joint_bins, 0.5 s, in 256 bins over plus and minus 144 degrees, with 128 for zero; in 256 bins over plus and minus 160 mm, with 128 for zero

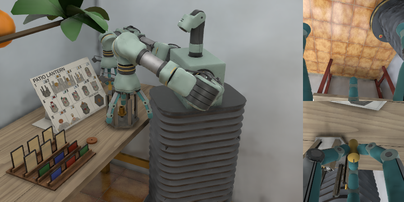R joints 108 63 -92 123 -117 120 -4, 388 -302 176, 0 0 -100, -91 -40 0, 15, tips 0 -15 145, 14 8 146, -13 7 145. L joints 129 58 -97 100 -123 145 -103, 415 352 323, 0 0 -100, 0 -100 0, 142, tips 0 82 147, 71 -41 147, -71 -41 147. Torso joints 290. Base. Camera 604 1369 854, -24 -87 -43, -97 26 1

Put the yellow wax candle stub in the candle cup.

128 115 137 131 134 130 145 0 128 128 128 128 128 128 128 128 128 128 128 128 128 128 128 128 255 128 128 128 128 128 128 128 128 128 128 128 128 128
